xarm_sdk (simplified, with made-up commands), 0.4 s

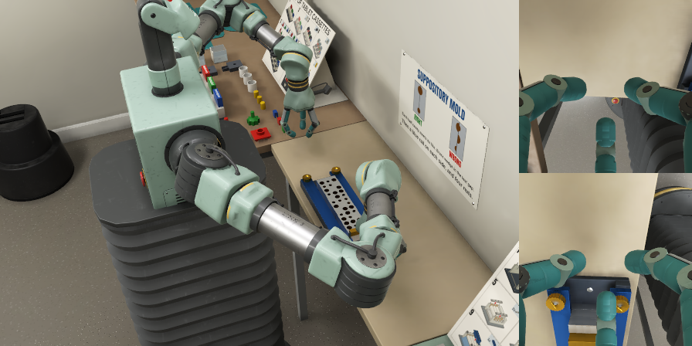R 397 -262 102, 0 0 -100, -89 46 0, 37, tips 0 -27 146, 23 13 146, -23 14 147. L 407 292 114, 0 0 -100, 55 -83 0, 37, tips 0 26 147, 23 -13 146, -23 -13 147. Base. Camera -49 -1193 1164, 16 78 -61, 96 -28 -10
right.set_servo_cartesian([397.1, -262.1, 101.6, -179.8, 0.1, -117.4])
right.set_gripper_position(224)
right.move_thumb(0.0, -26.9, 146.2)
right.move_index(23.0, 13.2, 146.3)
right.move_middle(-22.6, 14.1, 146.5)
left.set_servo_cartesian([406.9, 292.3, 114.4, 179.9, 0.2, 33.4])
left.set_gripper_position(219)
left.move_thumb(0.0, 26.2, 146.8)
left.move_index(23.0, -13.2, 146.2)
left.move_middle(-22.8, -12.9, 146.9)
base.move(0.0, 0.0, 0.0)

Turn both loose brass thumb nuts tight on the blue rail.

right.set_servo_cartesian([408.6, -308.0, 114.4, -179.8, 0.1, -117.4])
right.set_gripper_position(225)
right.move_thumb(0.0, -27.5, 146.1)
right.move_index(23.1, 13.2, 146.2)
right.move_middle(-22.6, 14.1, 146.2)
left.set_servo_cartesian([406.8, 292.1, 114.4, 179.9, 0.2, 33.4])
left.move_thumb(0.0, 25.8, 146.7)
left.move_index(22.9, -13.0, 146.3)
left.move_middle(-22.7, -12.8, 147.0)
